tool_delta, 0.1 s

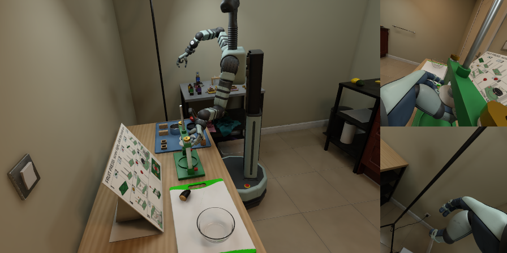R -94 375 1893, -7 99 -9, -100 -7 -1, 40, tips 12 13 104, 20 66 105, 6 66 105, -8 34 55. L -53 549 924, -78 40 -48, -52 0 85, 47, tips 13 1 104, 13 -80 106, 5 -37 62, -9 -34 56. Base. Camera 1529, -3 45 89, 100 7 0

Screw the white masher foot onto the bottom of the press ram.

R500499500500500500499t500500500i500500500m500501500r500500500 L502498501477489512501t500500500i500500500m500500501r500501500 B500500500
